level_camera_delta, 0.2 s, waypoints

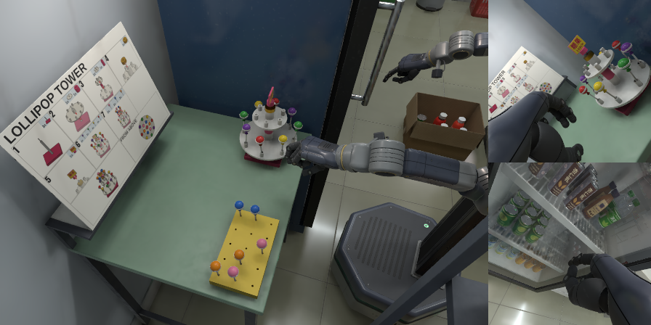R 581 797 1021, 11 98 18, -85 0 53, 0, tips 33 78 95, 29 110 122, 6 40 64, -10 37 59, -22 38 55. L 137 696 554, -41 91 10, 70 38 -60, 33, tips 15 -23 124, 24 -71 125, 6 -71 125, -10 -40 66, -21 -39 59. Base. Camera 1652, -1 78 63, 100 1 0

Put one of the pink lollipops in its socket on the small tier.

R500500500t500500500i499499500m500500500r500500500l500500500 L481510447503488501499t500500500r500500500l500500500 B500500500
